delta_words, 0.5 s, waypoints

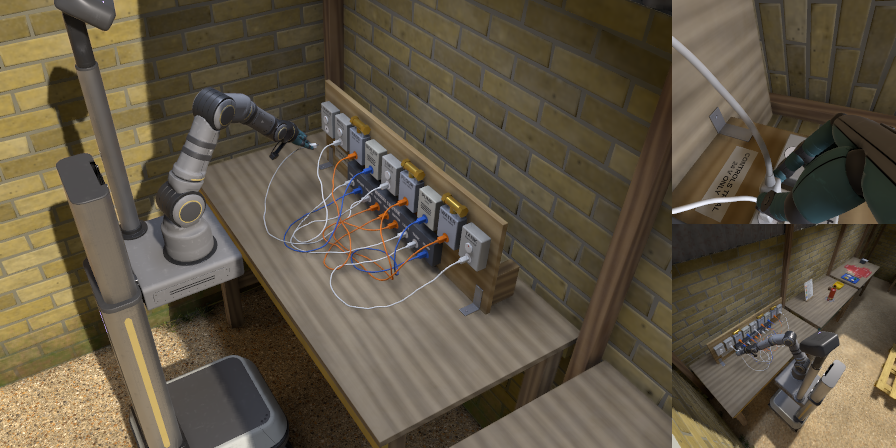R -98 1118 1790, 71 69 17, -25 2 97, 4, tips 13 26 105, 13 48 106, 6 38 53. Base. Camera 1318, -1 63 78, 100 1 0

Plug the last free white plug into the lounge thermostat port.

R right 4 down 14 away 108 tipaway 1 ccw 13 close 4t501513496i502488496m500500500 B501500500
